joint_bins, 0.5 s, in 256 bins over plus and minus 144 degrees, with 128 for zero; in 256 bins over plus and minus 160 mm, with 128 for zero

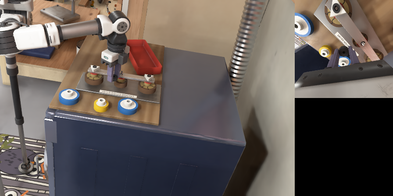R joints 77 103 -79 103 -75 98 -123, 680 -198 101, 0 0 -100, 49 87 0, 29. Torso joints 677. Base. Camera 784 -1221 773, 3 81 -59, 99 7 15

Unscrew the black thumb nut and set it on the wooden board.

132 127 121 130 125 121 162 1 129 128 128 128
